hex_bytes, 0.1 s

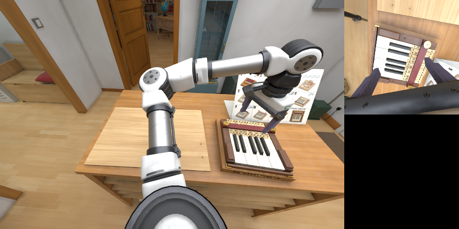R 304 341 313, 1 100 1, -32 -1 95, 99. Base. Camera 1460, 0 71 70, 100 0 0

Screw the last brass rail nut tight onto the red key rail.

80080080080080080018A800800800
